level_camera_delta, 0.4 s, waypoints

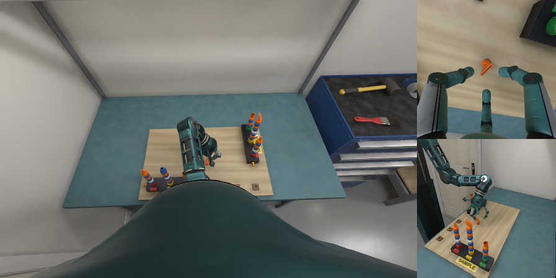R -11 784 371, -1 100 3, -97 -1 24, 53, tips 0 -35 152, 30 17 152, -30 17 152. Base. Camera 867, 0 86 51, 100 0 0

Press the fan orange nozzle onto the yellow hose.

R502508492497502500501t500500500i501500500m500500500 B500500500
